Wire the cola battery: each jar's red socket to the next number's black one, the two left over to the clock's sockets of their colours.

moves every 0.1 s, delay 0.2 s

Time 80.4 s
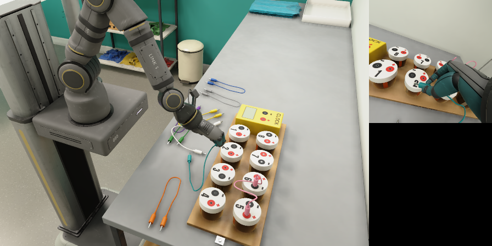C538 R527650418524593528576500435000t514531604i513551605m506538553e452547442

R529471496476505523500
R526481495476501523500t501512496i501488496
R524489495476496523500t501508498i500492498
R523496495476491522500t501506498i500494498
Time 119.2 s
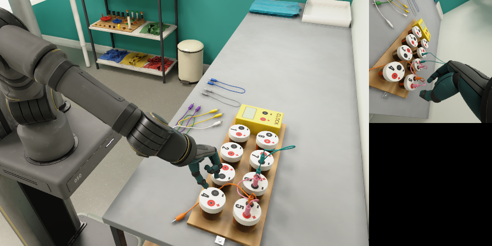C538 R515626361529593480566496575013t513521605i512558605m506536562e419549375

R488499507505465515500
R488499507504465515500
R488498508502465515500
R488498508501465515500
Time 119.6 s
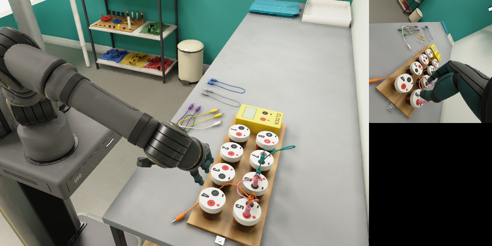C538 R511626364520598496535497594013t513521605i512558605m506536562e425555369

R488498509499465515500
R489499510498465516500
R489499510497465515500
R489501510496466515500
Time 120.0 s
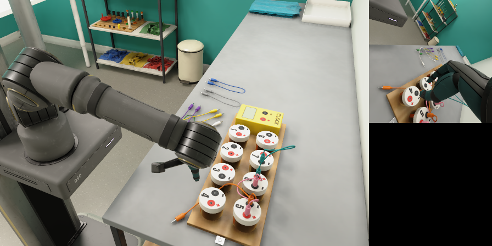C538 R507625366505600501499499600013t513521605i512558605m506536562e435563366

R489504510495467513500
R490513509495471512500
R492523508495476509500
R494537506496483507500
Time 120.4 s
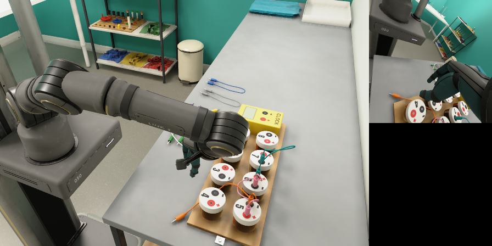C538 R503626369490599497464500593013t513521605i512558605m506536562e445570369

R496549504497488505500
R497557502498491503500
R497561502498493502500
R497561502498494501500
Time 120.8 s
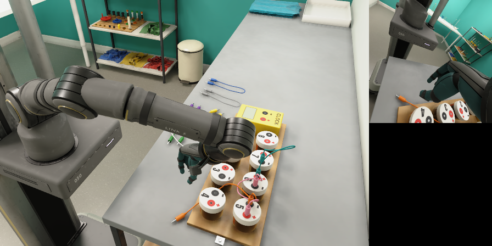C538 R501637371484598490447500585013t513521605i512558605m506536562e450575372

R497559502498495501500
R498552501499495501500
R499544501499496501500
R499529500
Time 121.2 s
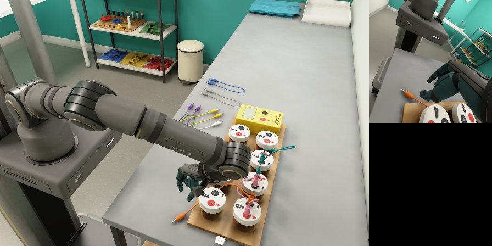C538 R500655372483598487441500581013t513521605i512558605m506536562e454582371

hold
hold
hold
hold
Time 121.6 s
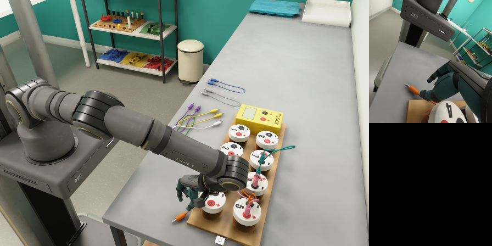C538 R500665372482597486439500579013t513521605i512558605m506536562e456589372

hold
R498505499
R497510497500501500500
R494519495
R493525494500502500500
R493527495
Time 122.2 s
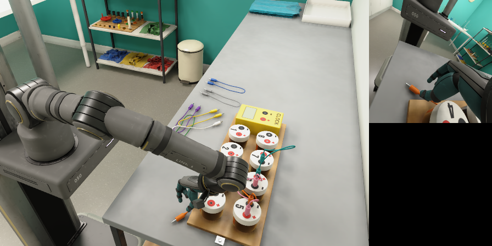C538 R500666372482597486439500579013t513521605i512558605m506536562e456589372

R495525497
R497521498
R499517499
hold
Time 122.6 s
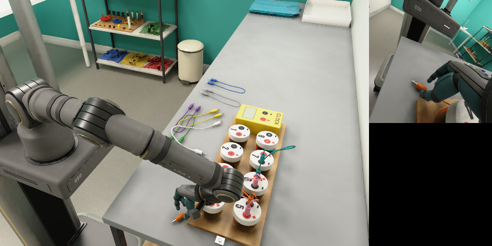C538 R498673370482597487440500580013t513521605i512558605m506536562e456592370

R500506500
Rt498497500
Ri500499500
hold
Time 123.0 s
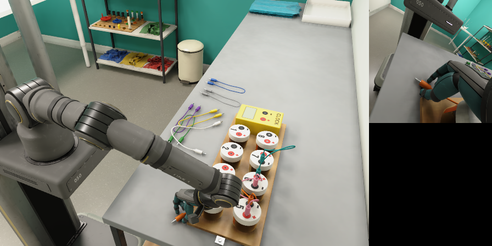C538 R498677370482597486441500580010t514524604i513558605m506536562e457595370

Rt497496500
Rt498500500i500498500
Rt498503500i500496500
hold
Ri500496500
Rt499503500i500495500
Ri501494500
Rt500503501
